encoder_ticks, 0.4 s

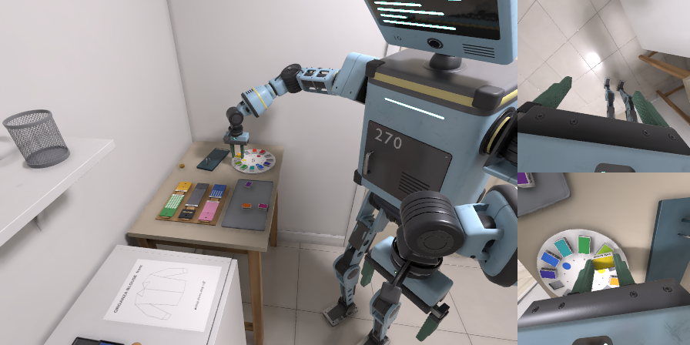R joints 32 85 -54 73 95 -61 -60, 293 -679 66, 0 1 -100, 71 -71 0, 35. L joints 107 48 -98 97 -83 89 -132, 471 274 287, 0 0 -100, 0 -100 0, 110. Torso joints 519. Base. Camera 819 390 786, -42 -70 -57, -85 53 -3
2413,3017,1431,2878,3127,1352,1362,35,3265,2599,931,3148,1099,3057,544,110,519,0,0,2048

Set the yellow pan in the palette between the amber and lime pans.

2406,2976,1437,2744,3157,1346,1142,33,3265,2599,931,3148,1099,3057,544,110,519,0,0,2048
